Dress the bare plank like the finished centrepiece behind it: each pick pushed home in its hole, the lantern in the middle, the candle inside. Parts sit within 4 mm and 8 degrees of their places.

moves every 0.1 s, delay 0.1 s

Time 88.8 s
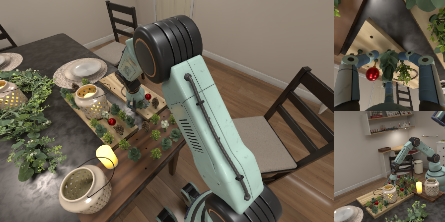C550 R462649391501596526411488544055t500464646i527517644m466518646e502535318 E458550

R498465488498487498500m500501501
R496470476498484497500t500503500i497498501m504499500
R495480466497483497500t500501500i501500501m501500500
R494488461497482498500t500505499i496497500m506497499
R493493459497483498500t500499500i502501500m499500500
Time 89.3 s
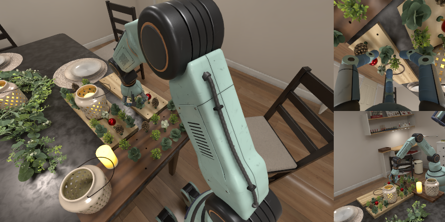C550 R460634379498597523402493520054t500465646i529517646m469518646e508524307 E458550

R493497458497483498500i502501500m499500500
R493500459496483498500
R494501459496483498500
R494502458496483498500
R493503459496483498500
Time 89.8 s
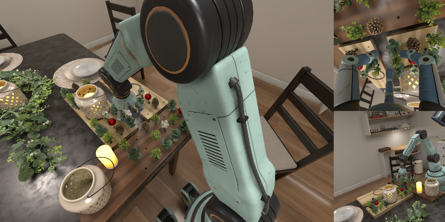C550 R457633355495598517401497487056t500464646i531518646m469518646e511518297 E458550

R493504459495483499500
R494506461495483499500
R495508466495483499500
R496508476495484499500
R497508485496485499500
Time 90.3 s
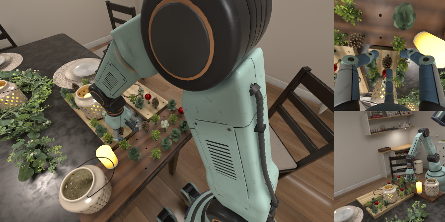C550 R454636335493600508410497456056t500464646i531518646m469518646e511517293 E458550

R498507492497490499500
R499505496
R500503499
hold
hold
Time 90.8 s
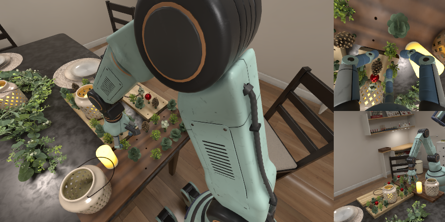C550 R453639331494600504416497446056t500464646i531518646m469518646e510517293 E458550

hold
R499509497
R499518495
R499521497
R500520499
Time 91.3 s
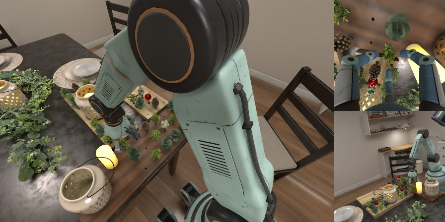C550 R453645330494600503416497446056t500464646i531518646m469518646e506519295 E458550

R500517500
R500511500
R500505500
hold
hold
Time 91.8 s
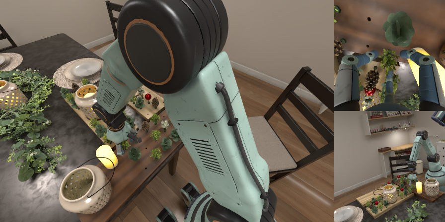C550 R453650330494600504416497446056t500464646i531518646m469518646e504522297 E458550

Rt500504500i496498500m504498500
hold
Rt500504500
Rt500504500i496498500m504498500
Rt500504500i496498500m504498500
Rt500499500m500500501
Rt500504499i495497498m505497498
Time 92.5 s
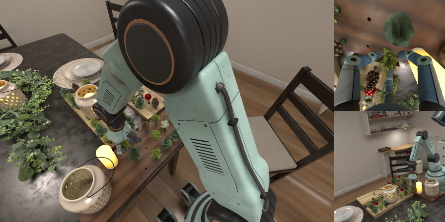C550 R453650330494600504416497446046t500469647i527516647m473516647e504522297 E458550

Rt500509497i489493496m512493495
Rt500514495i485491493m518490492
R500499500m516491493
R500496500m515491494
R500493500
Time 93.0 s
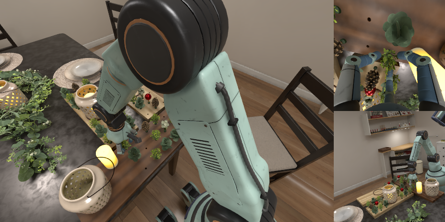C550 R453650330494600504416497446043t500470646i525515646m475515646e504521297 E458550

R500491501
R500488501m515490494
R500485501500499500500
R502479506500493500500
R505476513500487500500
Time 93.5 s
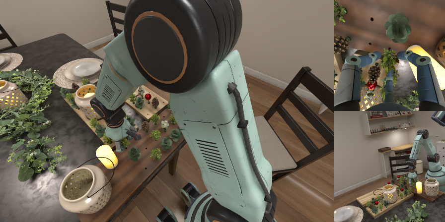C550 R453643331494600503417497444043t500470646i525515646m474515646e508518294 E458550

R511480525500484500500
R515485537500483500500
R517491542500483500500
R518496543500484500500
R518499544500484500500
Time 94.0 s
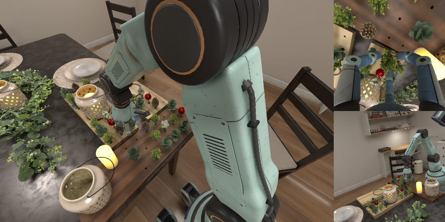C550 R460635348493600501437496422043t500470646i525515646m474515646e512519299 E458550

R518501544500483499500
R518502543500483499500
R517503542500484500500
R516505539501484500500
R514507533501484500500
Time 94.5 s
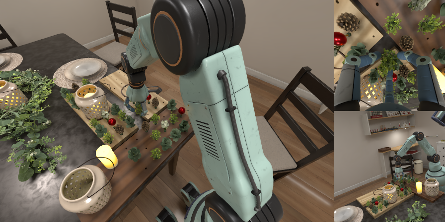C550 R469635372493600498464496407043t500470646i525515646m474515646e511526312 E458550

R509508524500484500500
R506509516500485500500
R503507508501491500500
R501504503
R500502500
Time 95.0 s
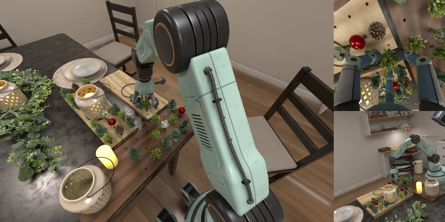C550 R473639381493600497487496401043t500470646i525515646m474515646e511530318 E458550

R500501500i487491495m514489494
hold
hold
R501506500501500499500
R501512501
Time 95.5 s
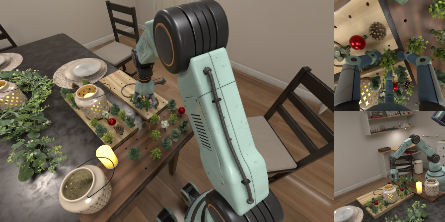C550 R473640382494600498487497401043t500470646i525514646m474514646e510531318 E458550

R501511500
R500508500
R500506500
R500505500
R500504500
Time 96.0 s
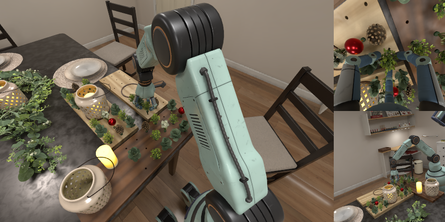C550 R473645382494600499487498401043t500470646i525514646m474514646e510532320 E458550

R500505500
R500507500
R500509500
R500510500
R500510500
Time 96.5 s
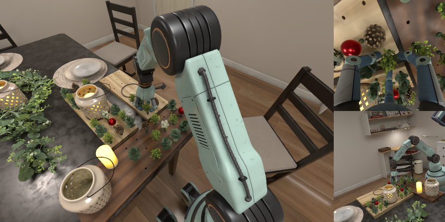C550 R473648382494600498487498401043t500470646i525514646m474514646e509534321 E458550

R500508500
R500506500
R500506500
hold
hold
R500503501t500506499i494495498m508495498
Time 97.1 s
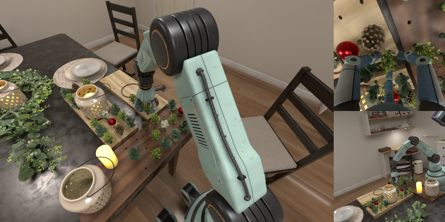C550 R473650382494600499487498401043t500470646i524515646m474514646e508534322 E458550

R500500501t500500501i499500500m501500500
R500498501t500498500i502501500m498501500
R500495500t500497500i503502500m497502500
R500486500t500497499
R500477498t500498500i503502500m498501500
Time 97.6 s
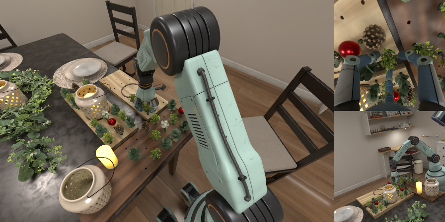C550 R473647382494600499487498401049t500467646i527516646m471516646e509533320 E458550

R499471490500501501500t500499500i503501500m498501500
R497468478499503503500t500497500i505502500m497502500
R495474464499504503500t500497500m497502500
R494484453499503503500t500497500
R493492448498503504500
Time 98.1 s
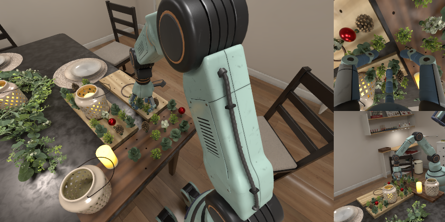C550 R472633367490599498482497402058t500463646i532518646m468518646e514521307 E458550

R493495448498503504500
R493498448498503504500
R493500447498503503500
R494501447498503503500
R494502449498503504500
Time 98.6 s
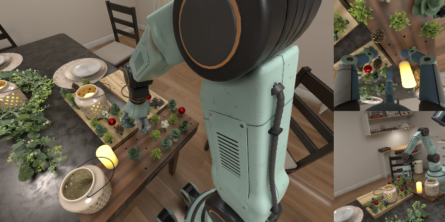C550 R468632338483599497477493403059t500462646i533519646m467518646e521513290 E458550

R494504455498503504500
R495505464498503504500
R497507474498503504500
R498508482498503503500
R499506491
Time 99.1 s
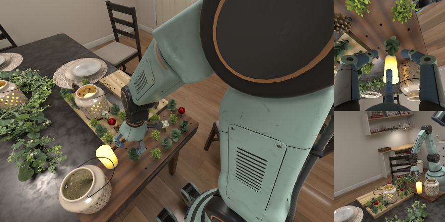C550 R466635320476597495472488405059t500462646i533519646m467518646e525510284 E458550

R499504497
R500503499
hold
R500500500
hold
R500502500
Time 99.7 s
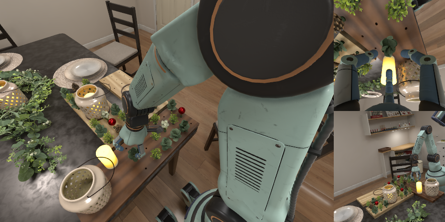C550 R466636319476597495471488405059t500462646i533519646m467518646e524510284 E458550

R500512501
R500523502
R500529502
R500528501
R500522500
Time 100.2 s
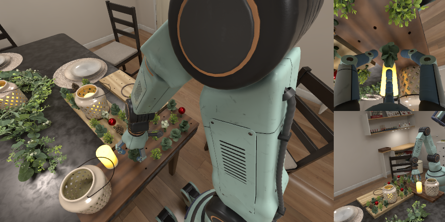C550 R466648319476597495472488405059t500462646i533519646m467518646e516514292 E458550

R500515500
R500507500
hold
hold
Rt500504500i497498500m504498500
hold
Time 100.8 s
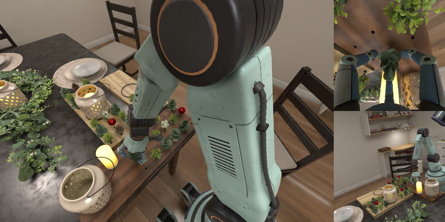C550 R466652320476597495471488405059t500462646i533519646m467518646e514516294 E458550

Rt500504500i496498500m504498500
Rt500504500i497498500m504498500
Rt500504500i497498500m504498500
Rt500499500i500501500m501500500
Rt500504499i494497499m506496498
Rt500509497i488493496m512492495
